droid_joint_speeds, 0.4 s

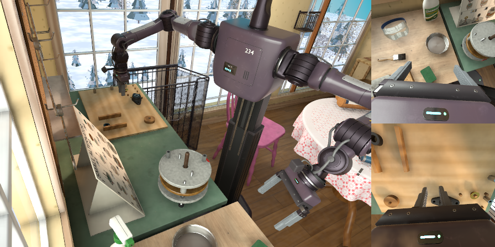R joints 96 104 -115 90 -71 -1 -88, 275 -602 108, 0 0 -100, -27 -96 0, 29. L joints 122 92 -122 106 -59 13 67, 492 392 259, 44 -36 -83, -64 -77 0, 110. Torso joints 862. Base. Camera 1032 480 836, -64 -51 -57, -67 73 11

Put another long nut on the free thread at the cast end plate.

[-0.37, -0.27, 0.07, -1.15, 0.16, 0.57, -1.69, 0.73, 0.00, 0.00, 0.00, 0.00, 0.00, 0.00, 0.00, 0.00, 0.000, 0.000, 0.000, 0.000]
